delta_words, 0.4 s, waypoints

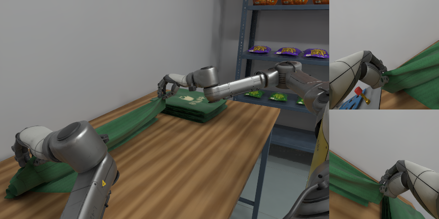R -8 349 1073, -47 84 28, -71 -55 44, 1, tips 18 44 133, 25 61 135, 7 63 135, -11 57 131. L -327 347 547, -47 83 29, 71 55 -44, 1, tips 18 -45 133, 25 -62 135, 6 -62 135, -11 -57 132. Base. Camera 475, 0 36 93, 100 0 0

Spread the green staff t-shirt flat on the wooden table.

R right 22 down 22 near 13 tipaway 2 tipleft 4 close 1t501512495i498491497m500495498r500501500 L right 21 down 23 near 13 tipaway 2 tipleft 4 close 1t501487495i498510497m501504498r500499500 B500500500
